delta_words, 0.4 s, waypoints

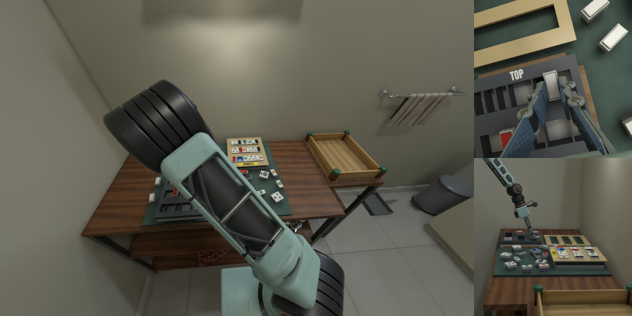R -211 632 501, -3 92 38, 100 0 9, 20. Base. Camera 710, 0 70 71, 100 0 0

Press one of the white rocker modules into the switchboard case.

R down 1 near 1 tipnear 1 open 12 B500500500
